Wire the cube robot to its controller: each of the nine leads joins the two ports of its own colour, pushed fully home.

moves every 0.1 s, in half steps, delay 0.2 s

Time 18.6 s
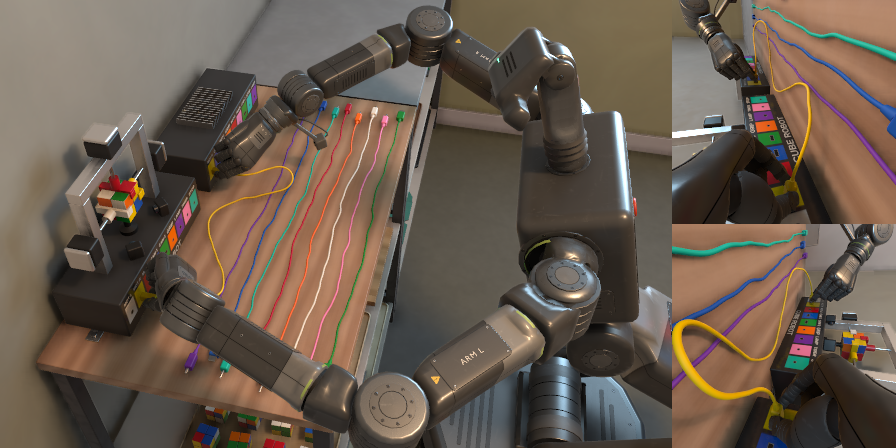C545 R439722518425564517475497403000t516537623i516558625m507545563r490543556l478542551e544679574 L420722436427565519476502403000t517463624i516442625m507455563r490457556l478458551e513699366

R506500500t499499500i499500500 L504498502t500501500i500501500e507490489
R508500497t499498500i499500500 L506498504t499502500i500500499
R506496500t500499500 L506494504t499500500i501501499
R508486499500510500500 L510484503500490500500t500499500
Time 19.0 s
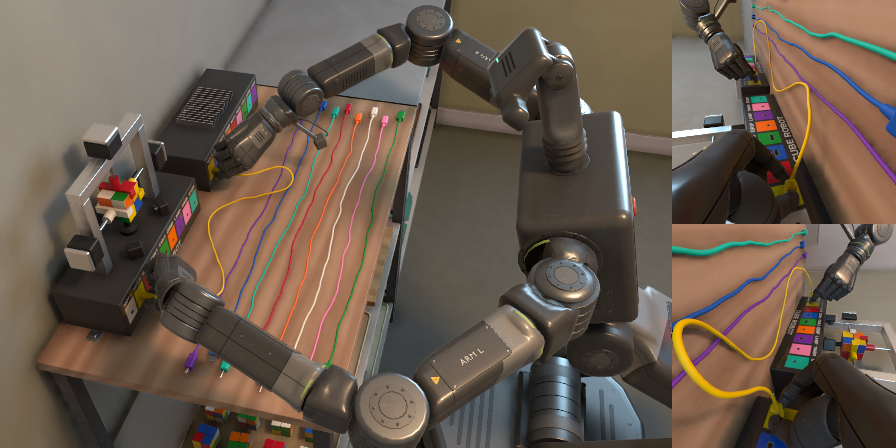C545 R439722518425564518475497403001t517536624i516560625m507545563r490543556l478542551e544679575 L420722436426565519477502403001t517464624i516440626m507455563r490457556l478458551e513698366

R514474497502520500500t501497500i500503499 L516472503500480500500t500502500i500497500
R524464494502534500500t500493500i499506499m500500502r500500503l500500502e505450482 L524462500500466500500t500507500i499493500m500500502r500502503l501502502
R532460498500542500500t499494500i499506499m500499507r500499504l501498505e501476490 L530458498498456500500t499507500m500501507r500501503l500501503
R541460511498548500500i499503500m499500507r500496505l500499503e508484501 L536460493498452500500t499505500i499497500m500500506r500502507l501502505
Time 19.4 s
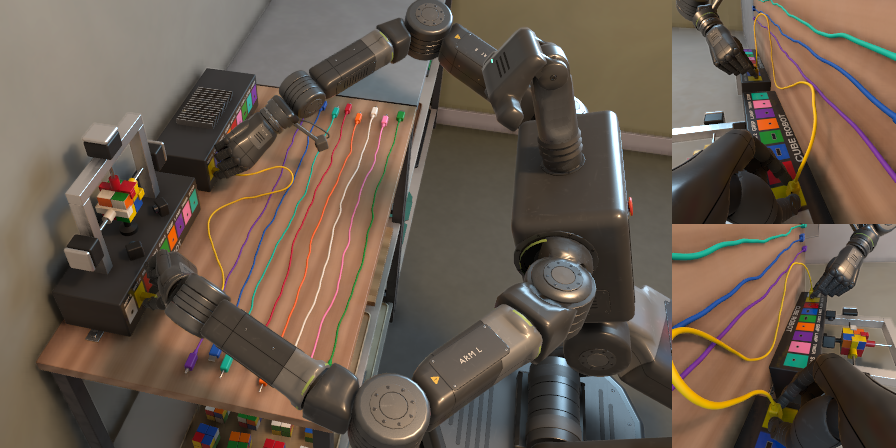C545 R440720518427564523469498405004t516534624i516562626m507545563r490543556l478542551e545673573 L420720436426565514483502401004t516467624i516440625m507455563r490457556l478458551e515695364

R548462530500552500500t499498501m499500506r500498505l501498505 L539464489500450500500t499501500m500500503l500500504
R558468554500552500500m499501503r500500504 L541470479500448500500m499501504r500500504l500501502
R566474571500552500500m500500502r500501503 L540474471500448500500r500500502l500500502
R571486595500552498500m500500502r500500502l500500502e540482529 L536484467500448500500m500501504r500500502
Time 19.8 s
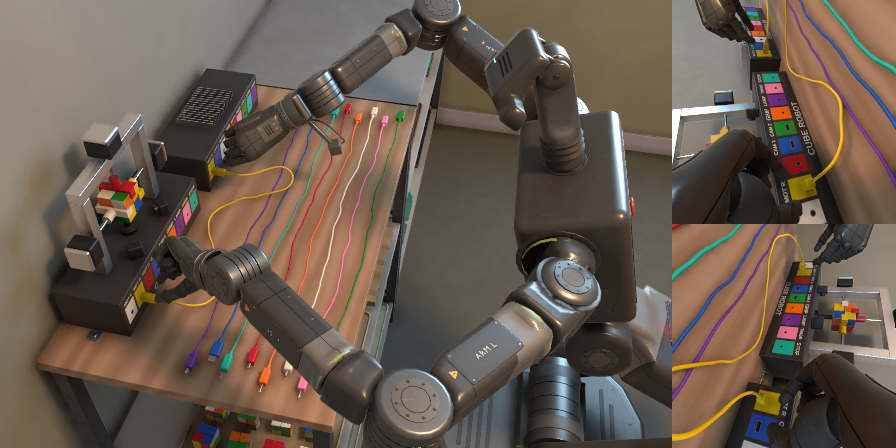C545 R448713521437564544442498419012t516528624i515567625m506544570r490540562l478540555e547668573 L427713434425565490514501401013t515473624i515434625m507456569r490459562l479460556e519687359

R570494607500550498500m500500502r500500502e543490533 L529492466500448500500
R565502619500550498500m500500502r500500502e545498537 L523500464500448500500m500499502l500500501
R564510625500552498500r500500501e543504535 L519508462498448500500r500501501
R558518626500552498500m500500501e536508529 L515516465498448500500l500500501
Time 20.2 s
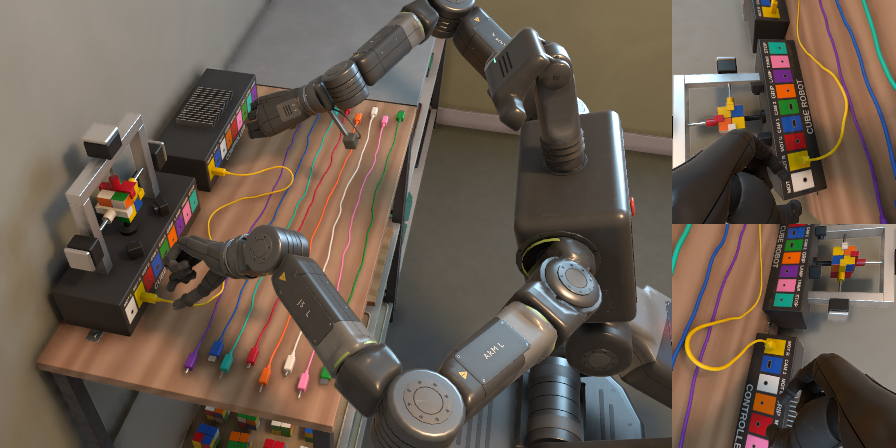C545 R461709538456564562418498443013t515527625i515566625m506544572r490541565l478539559e555665579 L434710427432565465547501411011t515472624i515434625m507457573r490459565l478460558e521684358

R554526622502552498500m500500501e532514530 L511522465498448500500
R544530609502550498500e515518519 L508528469498448500500l501501501
R535532590502550498500e496514504 L504530478498448500500
R523534564500550498500e477510490 L501534484498448500500
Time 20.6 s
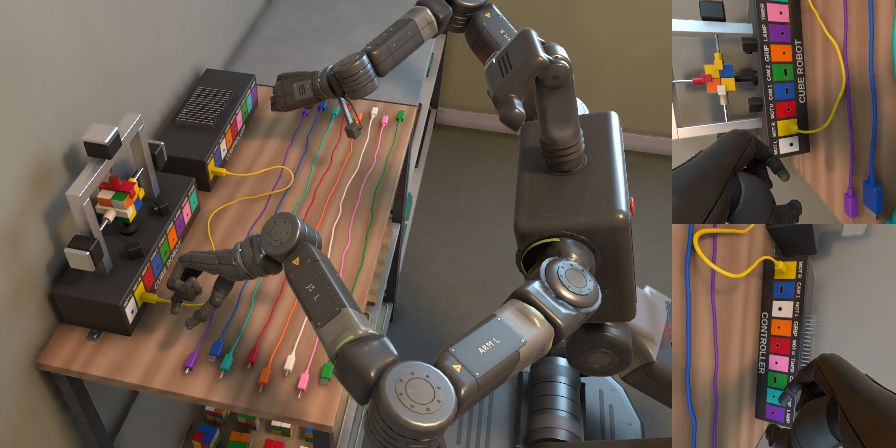C545 R472713563480565574403498475013t515527625i515566625m506544573r490541566l478539559e563666586 L438713418449565444574501433012t515472624i515434625m506457574r490460566l478460559e519684361

R514530547500550498500 L497530488500450500500
R508522529500542498500 L497522492500458500500
R505512518502532498500 L500512496500468500500e477494542
R505504508502518500500 L502504498498482500500e486494527
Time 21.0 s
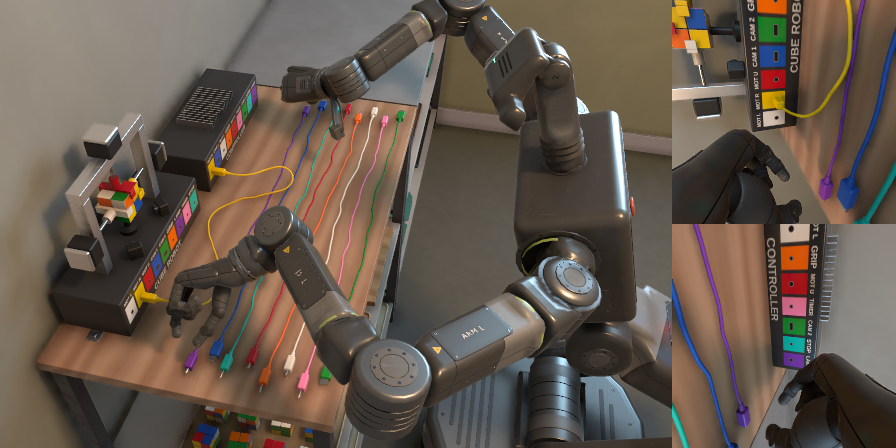C545 R478720578506565576400500508013t515527625i515566625m506544574r490541566l478539559e561669586 L439720414471564429593500462012t515472624i515434625m506457574r490460566l479461560e512684369

hold
hold
hold
hold
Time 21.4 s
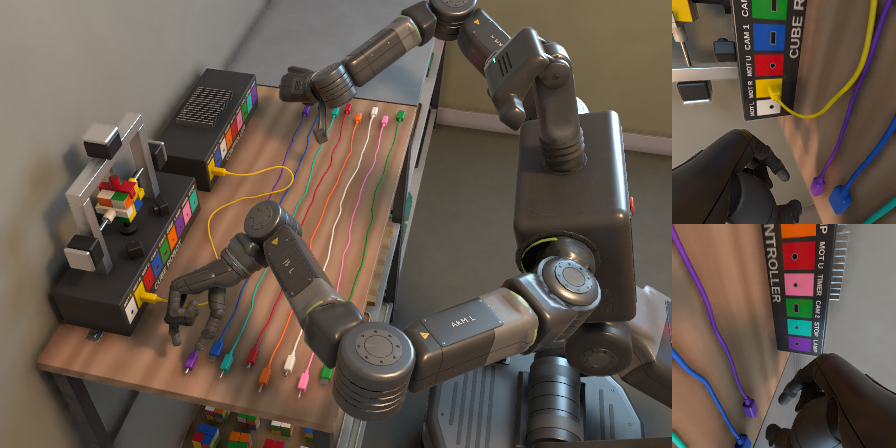C545 R479721580518564575403500523013t515527625i515566625m506544574r490541566l478539559e557669583 L439721413482564425597500477012t515472624i515434625m506457574r490460566l479461560e509684374

R502498500
hold
L500500500
hold
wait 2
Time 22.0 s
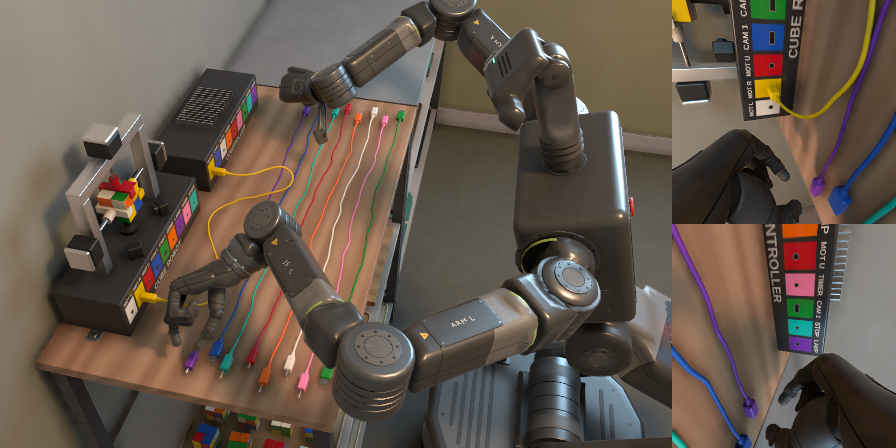C545 R479721580518564575403500523013t515527625i515566625m506544574r490541566l478539559e557669583 L439722413482564425597500477012t515472624i515434625m506457574r490460566l479461560e509684374

R502516498t500502500 L502514498t500498500i500502500
R502532498t500504499i500499500 L500530498t500497499i500503499
R502542498t500508498i501495499m500500499r500500498l501500499 L498542496500498500500t500499500i500501500
R500534498t500503500i500497501m500500501r500499500l501500500 L496536498t500497499i500503499
R502524498t500503501i500497501 L498524500t500500501i500500501
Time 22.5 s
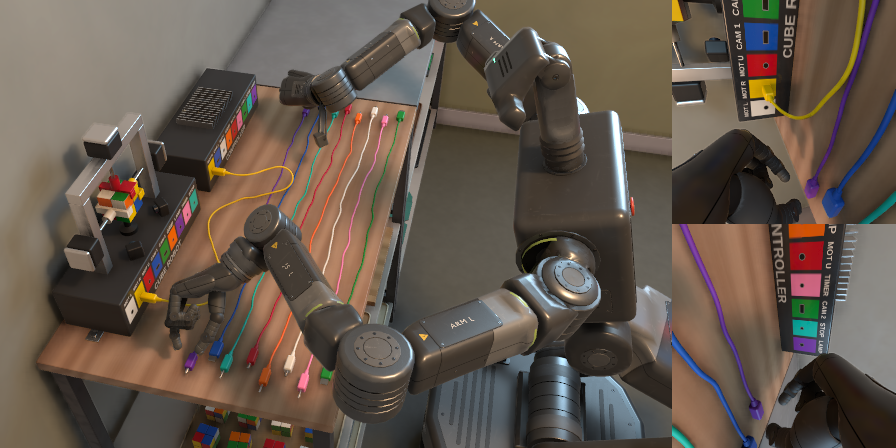C545 R479725580518564575403500523011t515529625i515566625m506544574r490541566l478539559e556671583 L439725413482564425597500477009t515471624i515436625m506457574r490460566l479461560e509685374

R502512500i500498501m500500501r500500501 L498510502t500502501i500503501
Rt500504500i501494500 Li500503501
Rt500506500i501493500 L500498500t500502500i501506500
R502500500i500493500 Li501507500
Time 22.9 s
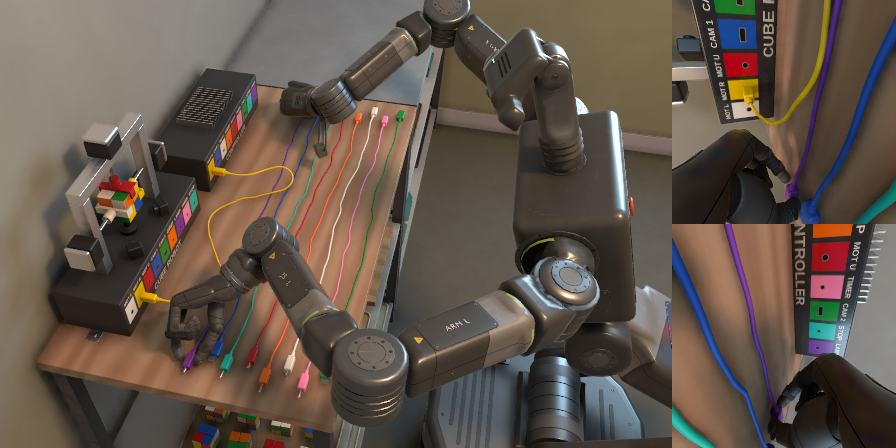C545 R479730580518564575403500523005t515533625i516563626m506544575r490540566l479539559e555674583 L438730413483564425597500478008t515470624i515437626m506457574r490460566l479461560e508688375

R502498500500498500500t500504498i500495498 L502496500500502500500i501507500
R502488500500490500500t501508496i501491496m500500498r500500498l500500499 L504482504500512500500i501507500
R502476500500478500500t501511495i502489495m500500497r500500497l500500497 L507464512500524500500t500496499i500505498
R502464500498462500500t501507498i501494498m500500497e548486530 L510446523502538500500t500491498i501508497m500500499r500499498l500500499
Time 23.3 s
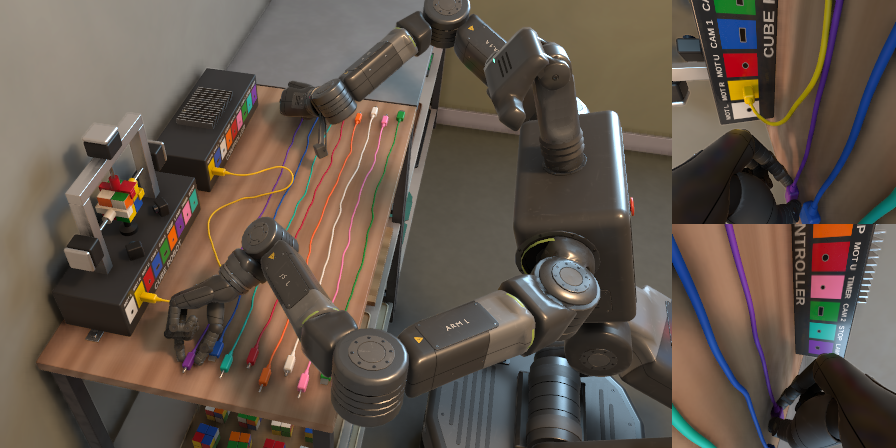C545 R479730580517564575403500523002t515535625i515559627m506544574r490540566l479539559e555674583 L437730413482564425597500477007t515472624i516443626m506456574r490460566l479461560e508688375

R500458500498450500500t501506499i501495499m500500497r500500497e565488537 L513440539502550500500t500489498i501508497m500500497r500500497l501500497e517484481
R494458502498442502500m500500497r500500497l500500498e571496539 L515438561502556500500t501488497i501506497e518476479
R486466503500442502500t501507498i501493498m500500497l500500498e567506537 L519448585500558500500t502486497i501506497m500500497r500500497e508480493
R476470506500442502500t501508498i501491497m500500497r500500497l500501498 L519456611500558500500t502485496i501507497m500500497r500500497l500500497e495482512
